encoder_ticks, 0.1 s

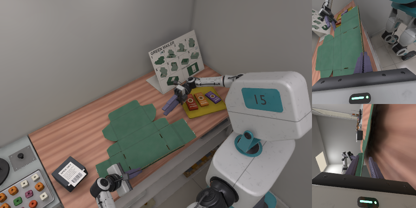R joints 86 39 -112 61 5 67 -15, 563 -90 90, -2 98 -21, -8 -21 -98, 40. L joints 56 81 -59 100 133 -73 76, 410 273 75, 3 -77 -64, -91 24 -34, 2. Torso joints 317. Base. Camera 2 571 1108, 47 -48 -74, -72 -69 0
3026,2494,778,2745,2110,2815,1874,40,2680,2968,1380,3189,3561,1216,2913,2,317,0,0,2048

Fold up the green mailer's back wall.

3023,2486,781,2753,2109,2799,1874,40,2680,2968,1380,3189,3561,1215,2912,0,317,0,0,2048
